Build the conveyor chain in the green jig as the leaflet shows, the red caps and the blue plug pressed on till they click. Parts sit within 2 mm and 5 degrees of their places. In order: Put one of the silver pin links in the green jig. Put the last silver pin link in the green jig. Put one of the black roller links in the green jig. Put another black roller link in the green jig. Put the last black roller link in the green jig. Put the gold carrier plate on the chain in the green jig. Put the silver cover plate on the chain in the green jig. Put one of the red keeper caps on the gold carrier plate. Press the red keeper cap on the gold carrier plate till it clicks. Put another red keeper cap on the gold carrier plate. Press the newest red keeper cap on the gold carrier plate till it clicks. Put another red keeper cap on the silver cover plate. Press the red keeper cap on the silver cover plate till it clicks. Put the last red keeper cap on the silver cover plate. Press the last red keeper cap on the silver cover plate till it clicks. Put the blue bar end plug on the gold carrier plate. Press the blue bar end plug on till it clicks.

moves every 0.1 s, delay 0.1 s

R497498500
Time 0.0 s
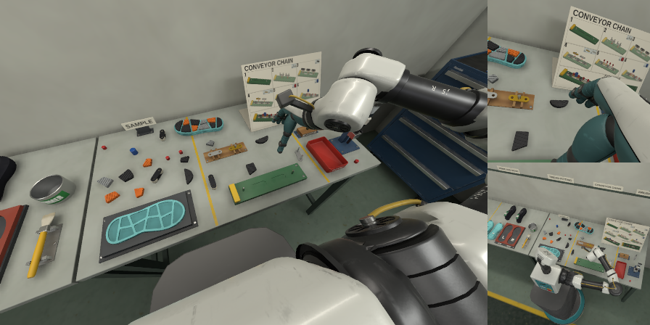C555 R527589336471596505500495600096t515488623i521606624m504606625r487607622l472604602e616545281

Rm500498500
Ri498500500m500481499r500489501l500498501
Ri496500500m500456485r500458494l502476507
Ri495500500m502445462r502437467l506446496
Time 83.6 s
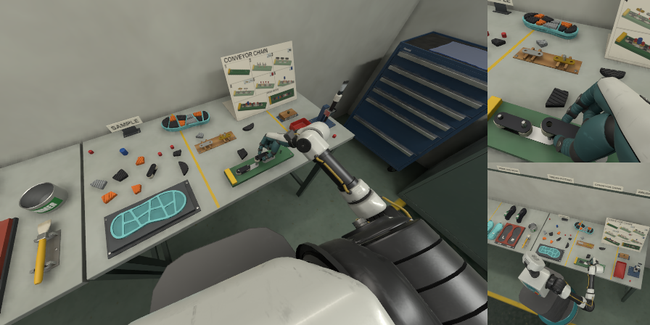C555 R521634350454586476450498587009t516528625i516560626m507545563r490543556l478542551e593610271

R499510499
R499512499
R499514499
R499513500
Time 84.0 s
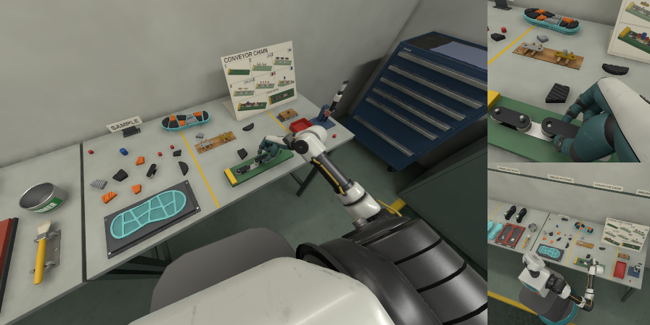C555 R520639350454586476450498587009t516528625i516560626m507545563r490543556l478542551e591613269

R500509500
R499503500
hold
R499499499
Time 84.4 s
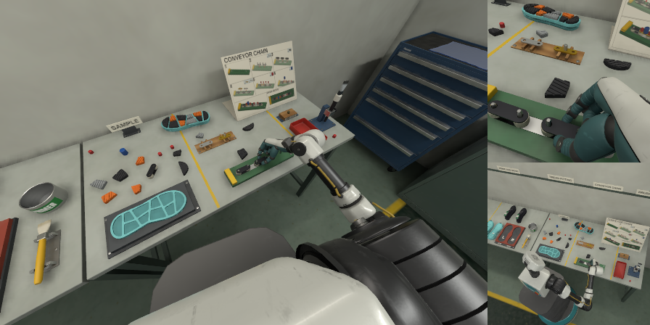C555 R521642350454586476450498587009t516528625i516560626m507545563r490543556l478542551e589614269

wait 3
Rt500509498i500492498
Rt500503499i500497499
Rt500499500i500501500
Rt500497500i500503500
Rt500495500i500505500
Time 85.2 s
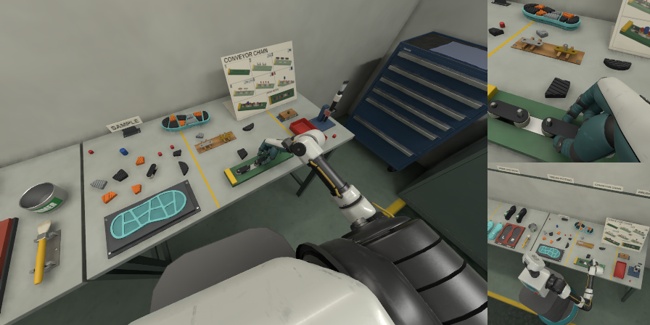C555 R521642350454586476450498587011t516527625i516561626m507545563r490543556l478542551e589614268

Rt500485499i500518499m500501504r500498504l500498504
Rt500490500i500515500m500499504r500499503l500499503
Rt499495500i499510500m500498508r500498507l501498506
Rm499499507r500500504l501499503
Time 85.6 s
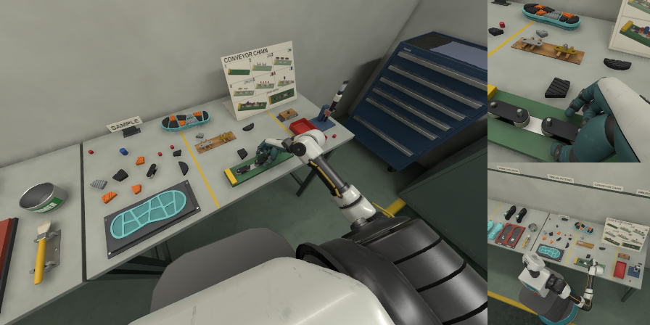C555 R521642350455586476450498587030t516516624i516576626m507545566r490542559l478540553e589614268

Ri500499500m499500506r500500504l500500503
Rr500500502l500500502
Rm500500502r500500502l500499502
R499497499l501499502
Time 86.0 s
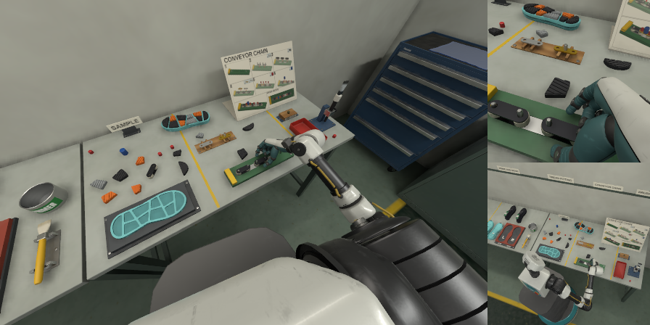C555 R521642350455586476450498587029t515516625i515577626m506543573r490541564l478540558e589614268

R499489499r500499501
R497480501r500499501
R488476507500496500500r500499501
R478477512500492500500
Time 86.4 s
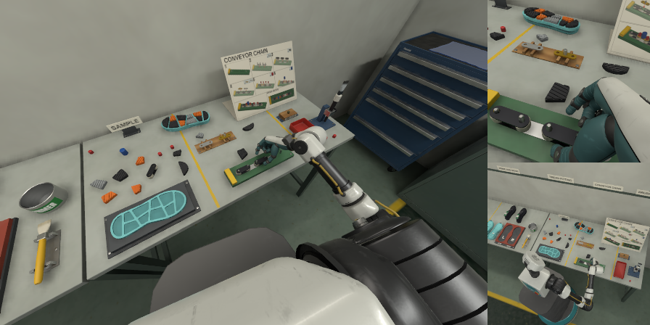C555 R519636351455586476449498586029t515516625i515577626m506543574r490540566l479539559e589613272

R475483514500491500500
R479488511500493500500
R488494506500496500500
hold
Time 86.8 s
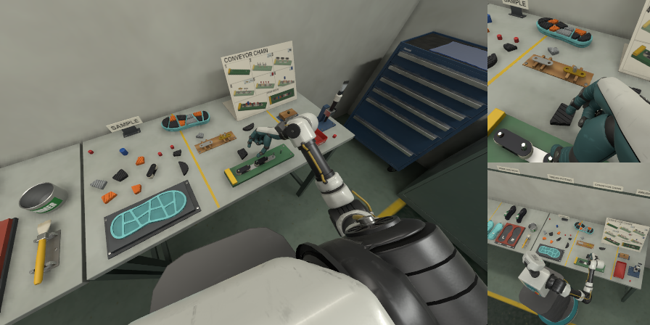C555 R512631355457586471441498581029t515516625i515577626m506543574r490540566l479539559e578617279

hold
R500498498
hold
B500501503
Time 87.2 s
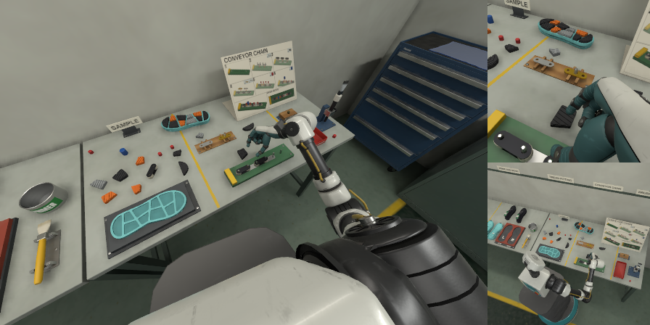C555 R511631355457586471440497580029t515516625i515577626m506543574r490540566l479539559e576618280

B500502514
B500504529
B500507543
B500509555
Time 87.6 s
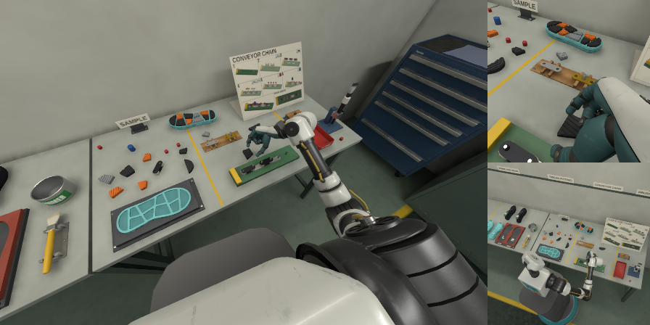C555 R511631355457586471440497580029t515516625i515577626m506543574r490540566l479539559e575618280

B500510564
B501511571
B501512575
B500512574
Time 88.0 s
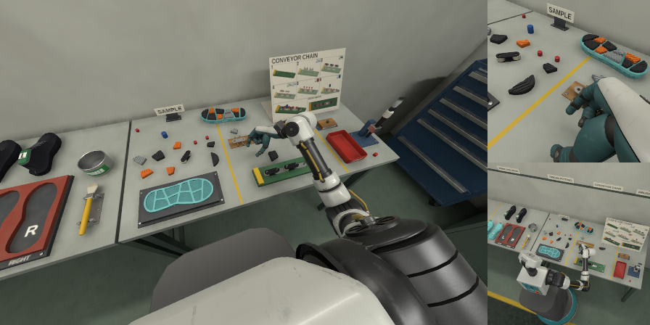C555 R511631355457586471440498580029t515516625i515577626m506543574r490540566l479539559e575618280

B500511569
B500509562
B500508552
B500506539
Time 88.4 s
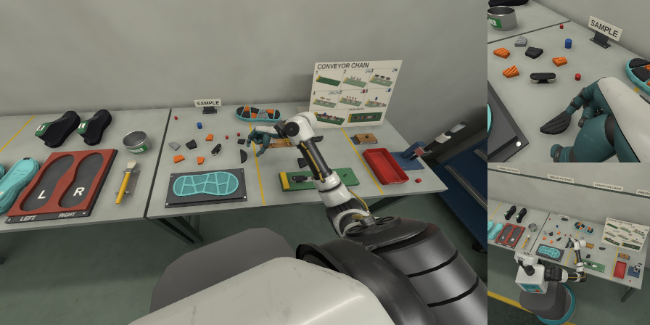C555 R512631355457586471440498580029t515516625i515577626m506543574r490540566l479539559e576618280

B500504524
B500501510
hold
hold
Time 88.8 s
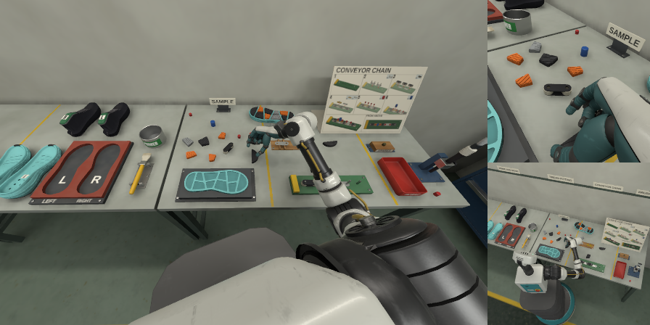C555 R512631355458586471440498580029t515516625i515577626m506543574r490540566l479539559e576618280

hold
hold
R497498500
R490499504500497500500
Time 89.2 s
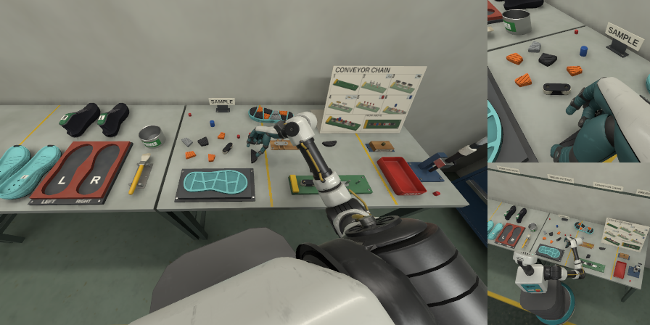C555 R511631355457586471440498580029t515516625i515577626m506543574r490540566l479539559e576618280

R480499510500493500500
R468499517500489500500
R460499522500486500500
R455499523500485500500
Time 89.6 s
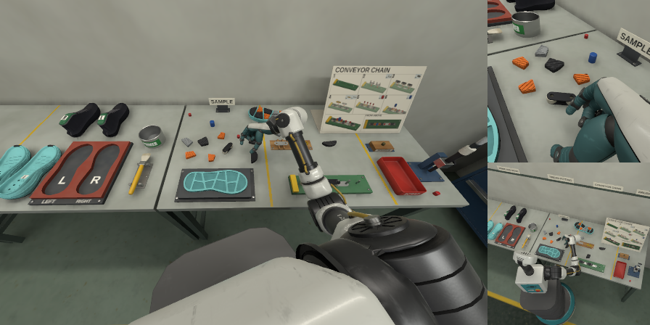C555 R503632360461585466432498573029t515516625i515577626m506543574r490540566l479539559e564620286

R456500523500485500500
R461504520500487500500
R467509517501488500500
R479515509501493500500
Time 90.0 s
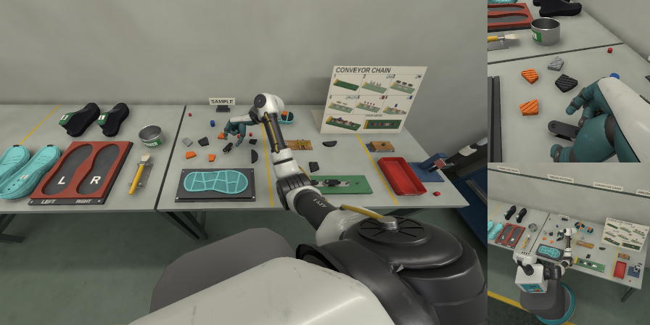C555 R485634369469585458418498557029t515516625i515577626m506543574r490540566l479539559e537612301

R490518503
R498513499
hold
hold
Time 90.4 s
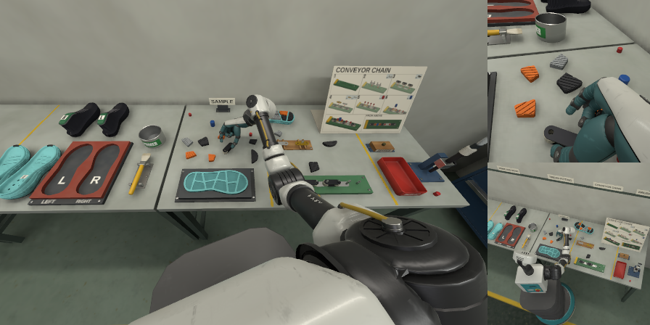C555 R483639370469585457416497555029t515516625i515577626m506543574r490540566l479539559e534611302

R500499499500500500500
hold
hold
R500503499t500505500i500493500
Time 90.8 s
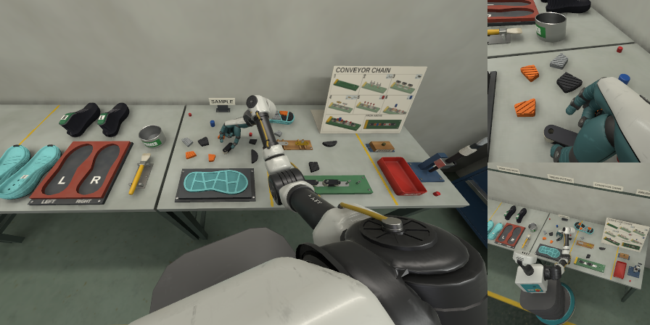C555 R483639370469585457416497554029t515516625i515577626m506543574r490540566l479539559e534611302

R500509499500501500500
R500513499t500505500i500493500
R500512499t500505500i500493500
R500508499t500504500i500493500
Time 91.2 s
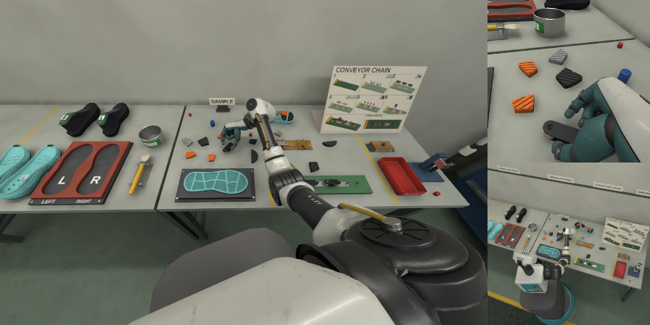C555 R483644370469585457417497555021t515521625i515570626m506543574r490540566l479539559e534612301

R500504499t500505500i500493500
Rt500505500i500492500
Rt500505500i501492500
Rt500505500i501492499
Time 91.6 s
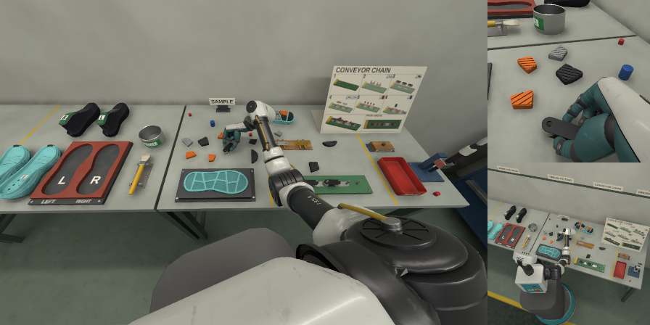C555 R483646370469585457417497555011t515526625i516561627m506543574r490540566l479539559e534612301

Rt500504499i501494498
Rt500509498i501491497m500500498r500500498l500501499
Rt501512497i502489496m500500497r500500497l501500497
Rt501512497m500500497
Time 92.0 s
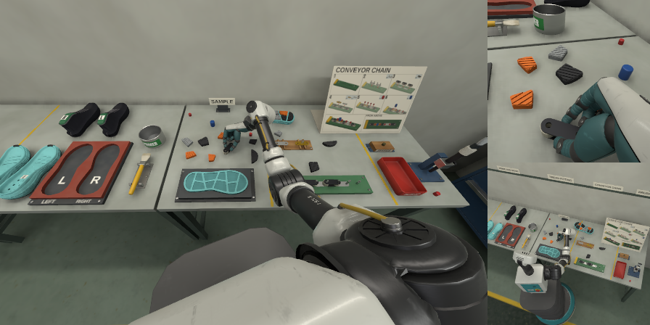C555 R483646370469585457417497555010t515527625i516559626m506543573r490540565l479539559e534612301

R499493499m500500497r500500497l501500497
R499483499t501511497i501489496m500500497r500500497
R503471500501501500500m500500497l500500498
R511464501500503500500m500500497r500500497l500500498
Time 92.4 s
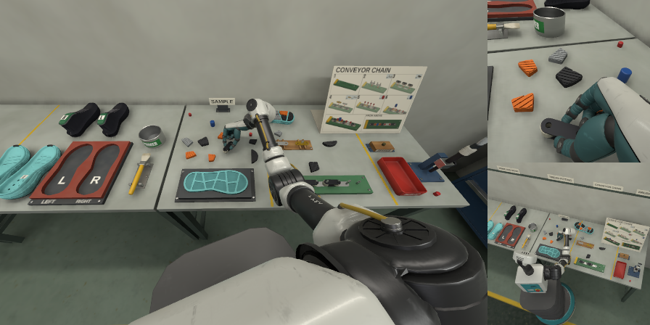C555 R484640371469585458417497556009t515527625i516559626m506544569r491540561l479539555e534611301

R523466502500505500500
R535475503500506500500m500500497r500501497l500501498
R537485504500506500500
R531490503500506500500m500500497r499501498l500501498
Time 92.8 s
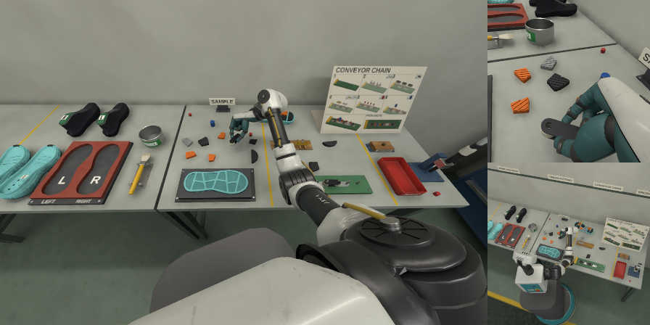C555 R496630372466585461421497562009t515527625i516559626m506544566r491541558l479540553e545611302

R519493502
R508496500
Rt502511497i502490497m500501498r500502499l500501499
R499498498
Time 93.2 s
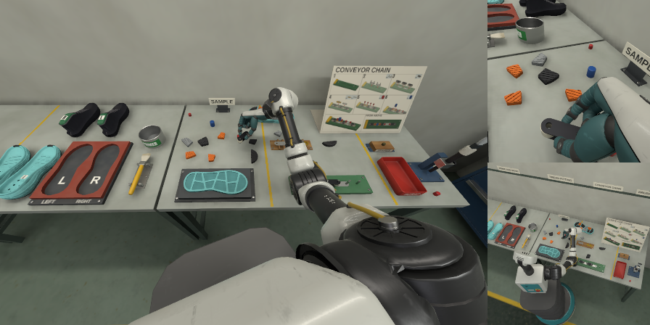C555 R500629373465585462423497564009t515527624i516559626m506544564r490541557l479541551e550611302

hold
B500500499
B499501492
B497503479
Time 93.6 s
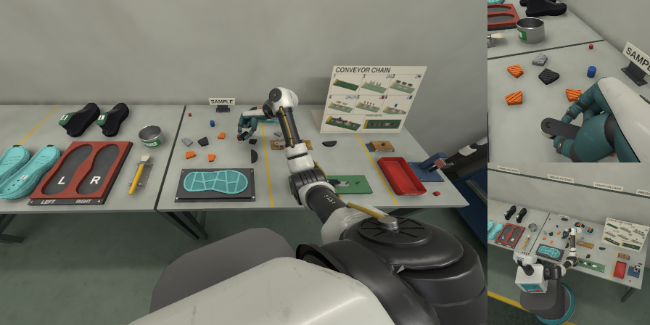C555 R500629373465585462423497564010t515527624i516559626m506545562r490543556l478541551e550611301

B495506464
R499498498500501500500 B493508450
B492510440
B491511431
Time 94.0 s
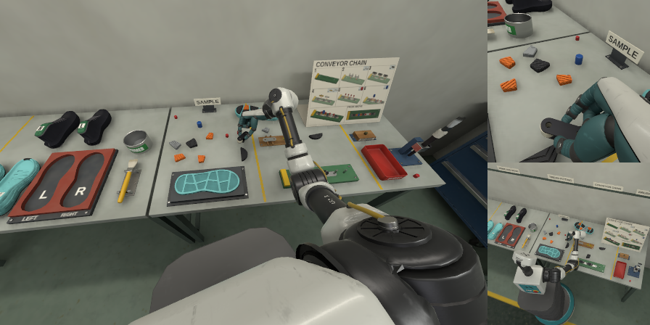C555 R500629373464585462424497565010t515527624i516559626m506545562r490543556l478541551e550611301

B490512427
R499498499 B490512426
B490512428
B491511433
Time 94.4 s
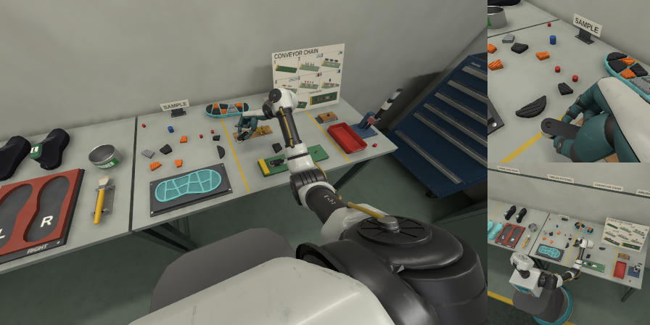C555 R500629373464585462424497565010t515527624i516559626m506545562r490543556l478541551e548611304

B492509443
B494507454
B496505468
B498502484
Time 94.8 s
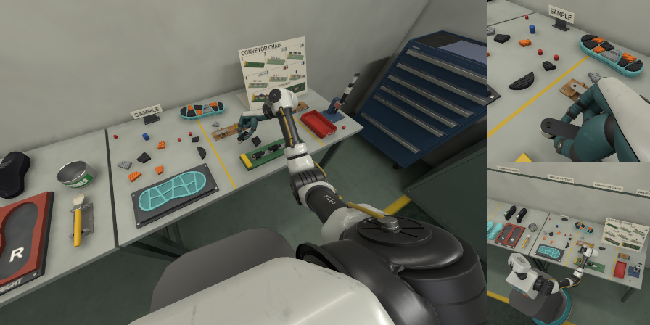C555 R500629374464585462424497565010t515527624i516559626m506545562r490543556l478541551e550611302

hold
hold
R500498499
hold
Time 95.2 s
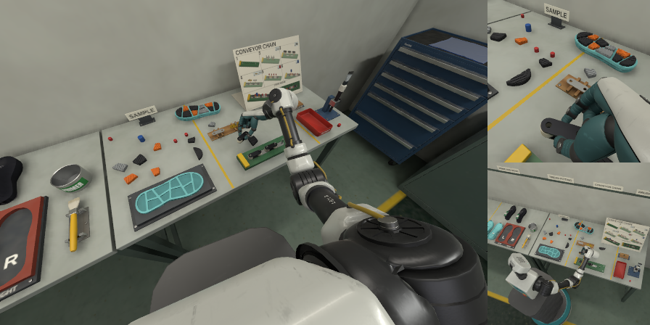C555 R500629373464585462424497565010t515527624i516559626m506545562r490543556l478541551e550611301

hold
hold
hold
R502498499
R513497501500502500500t503511498
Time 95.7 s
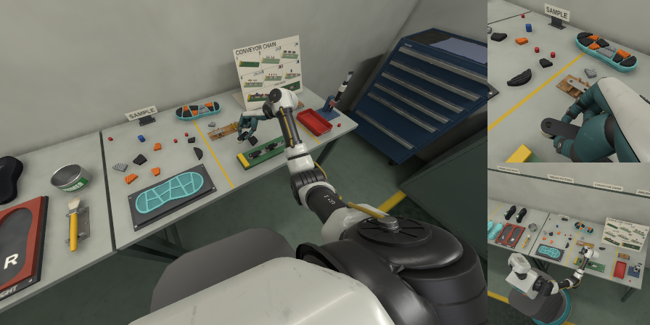C555 R500629373464585462424497565010t515527624i516559626m506545562r490543556l478541551e550611302

R527496503500505500500
R543495505500508500500
R552494506500510500500
R556493506500511500500
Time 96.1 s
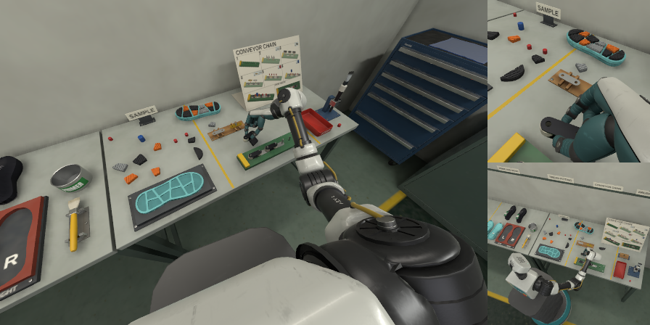C555 R510628375462585464428497569010t517527625i516559626m506545562r490543556l478541551e559610300

R556493506500511500500
R556493506500510500500
R556494507500510500500
R554497507500510500500t500511497
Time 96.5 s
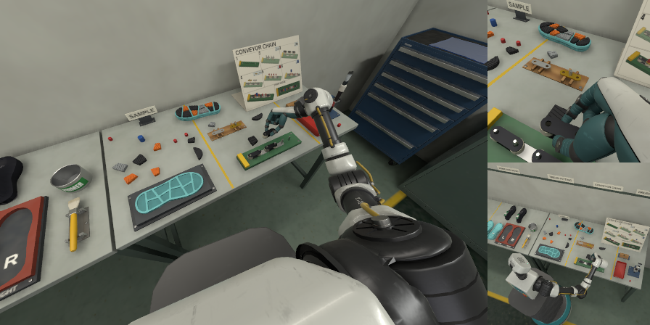C555 R532627378457585470439497579010t517527625i516559626m506545562r490543556l478541551e579604297

R550502506500510500500
R533512503
R515519500500503500500
R502515499
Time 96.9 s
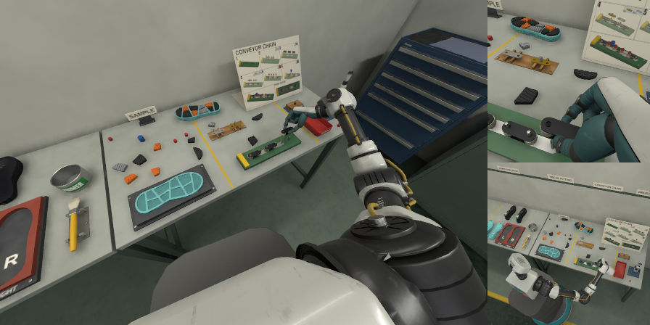C555 R551628381453585475449497586010t516527624i516559626m506545562r490543556l478541551e590597293

R499505499
hold
hold
R499501498502499499500
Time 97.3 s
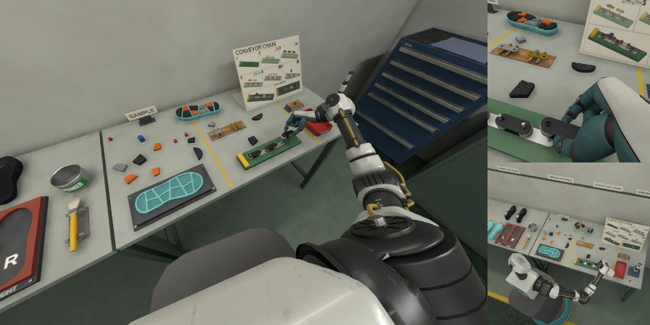C555 R552633381453585475450497586010t516527624i516559626m506545562r490543556l478541551e590598293

R499504498503499499500
R499506498502499499500
R499506499
R499508499
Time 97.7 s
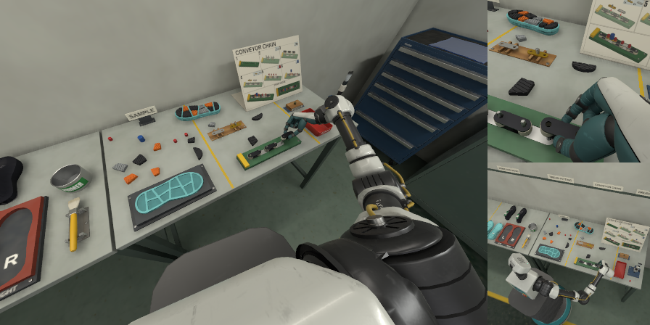C555 R552634381454586477449496586010t516527624i516559626m506545562r490543556l478541551e589599292

R499511499
R500513498
R500513498
R499509499
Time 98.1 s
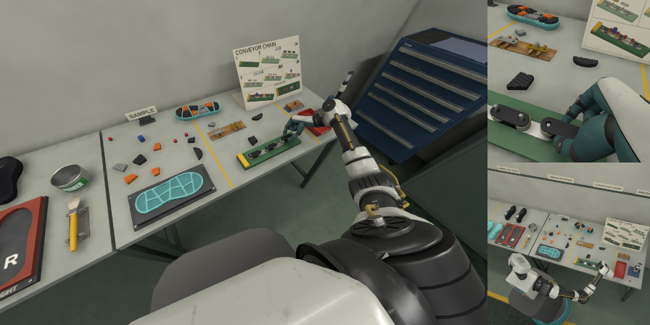C555 R552639381454586477449496586010t516527624i516559626m506545562r490543556l478541551e588601292

R499504499
hold
hold
hold
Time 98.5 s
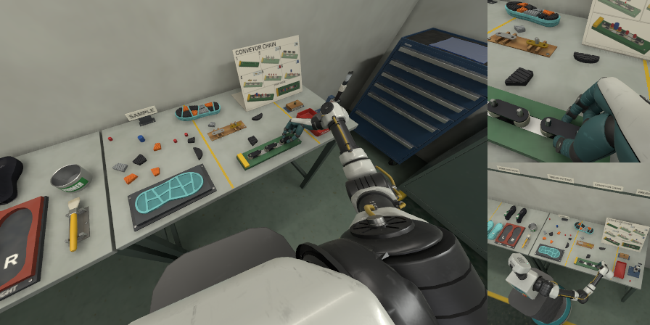C555 R552642381454586477449496586010t516527624i516559626m506545562r490543556l478541551e586602292

hold
R500499498
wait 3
Rt500505499i500494498
Rt500501500i500499500
Rt500498500i500502500
Rt500496500i500504500
Rt500490500i500513499m500500502r500499502l500499501
Rt499493500i499512499m500497504r500497503l500498505
